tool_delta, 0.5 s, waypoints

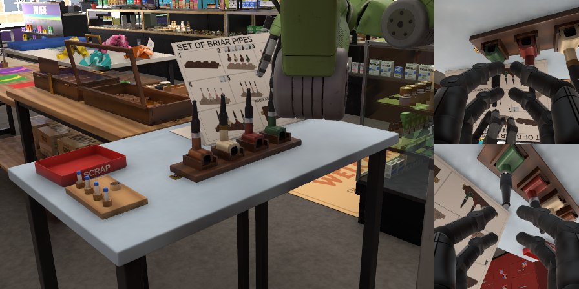R 123 208 1188, -35 93 3, -7 0 -100, 23, tips 18 -20 146, 18 20 146, -18 20 146, -18 -20 146. L 156 247 1060, -23 77 60, -94 0 -35, 5, tips 18 11 146, 18 -10 147, -18 -10 147, -18 10 147. Base. Camera 401, -1 32 95, 100 3 0

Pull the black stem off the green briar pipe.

R516502547501501500501t500499500i500501501m500501501r500499501 L498461598500500500501i500500500m500500500r500500500 B500500500
